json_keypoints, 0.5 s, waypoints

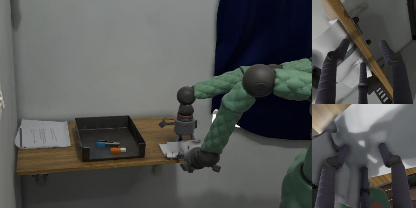R 587 115 862, 0 0 -100, 69 -72 0, 61. L 549 152 851, 62 -63 -47, -33 34 -88, 61. Camera -119 1610 1591, 47 -83 -30, -86 -50 4
{"right": {"points": [586.2, 115.1, 981.5, 558.8, 144.4, 861.4, 614.7, 85.8, 861.6]}, "left": {"points": [474.4, 227.3, 907.4, 535.7, 165.7, 815.3, 562.2, 138.4, 886.9]}}

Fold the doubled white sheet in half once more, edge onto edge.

{"right": {"points": [581.7, 117.4, 973.9, 553.4, 146.5, 853.9, 609.7, 88.5, 853.8]}, "left": {"points": [475.9, 224.8, 906.3, 536.5, 163.6, 813.3, 563.8, 135.8, 885.4]}}
